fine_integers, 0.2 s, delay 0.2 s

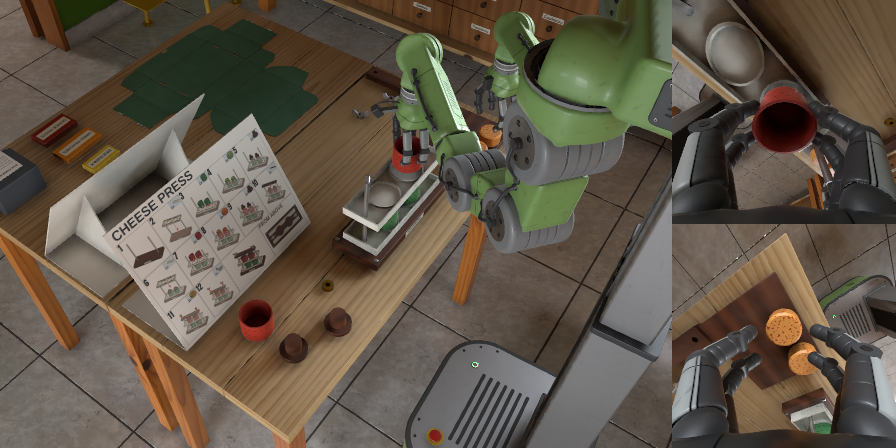R 341 -433 95, 0 0 -100, -84 55 0, 58, tips 19 -37 147, 18 37 146, -18 37 146, -18 -36 146. L 429 -123 183, 0 0 -100, 66 -75 0, 52, tips 19 34 146, 18 -34 146, -18 -34 146, -18 35 146. Base. Camera -14 878 1203, 35 -55 -76, -84 -54 0
34132,-43261,9513,14898,-27598,37,5807,1867,-3721,14683,1842,3686,14637,-1842,3690,14642,-1842,-3644,14632,42855,-12313,18294,29340,11111,-16,5159,1934,3379,14614,1842,-3381,14621,-1842,-3392,14602,-1842,3545,14644,0,0,0

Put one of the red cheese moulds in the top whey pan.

34138,-43257,9513,14901,-27600,32,5835,1866,-3729,14609,1842,3685,14636,-1842,3727,14646,-1842,-3712,14631,42864,-12245,16327,29315,11097,-15,3645,1840,1724,14217,1892,-927,13971,-1792,-938,13953,-1792,891,13943,-8,7,2
